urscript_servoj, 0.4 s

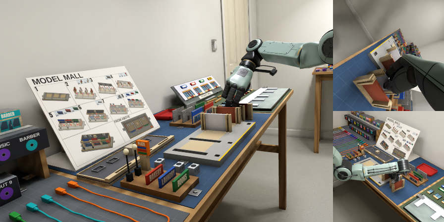R joints 54 23 75 46 -102 -126, 512 -336 60, 41 -10 -91, 30 95 2, 0, tips 19 48 149, 31 67 150, 8 66 150, -13 49 73. Torso joints 756. Base. Camera 523 670 281, 24 -95 -21, -97 -23 -10
servoj([0.9393, 0.4065, 1.3125, 0.7946, -1.7733, -2.2069])
rq_move(255)
set_thumb([0.019, 0.048, 0.149])
set_index([0.031, 0.067, 0.150])
set_middle([0.008, 0.066, 0.150])
set_ring([-0.013, 0.049, 0.073])
set_torso([0.756])
set_base([0.000, 0.000, 0.0000])

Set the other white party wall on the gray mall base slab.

servoj([0.9349, 0.4052, 1.3791, 0.8049, -1.8155, -2.1560])
set_thumb([0.021, 0.062, 0.145])
set_index([0.030, 0.061, 0.148])
set_middle([0.007, 0.059, 0.147])
set_ring([-0.013, 0.050, 0.069])
set_base([0.000, 0.000, -0.0004])
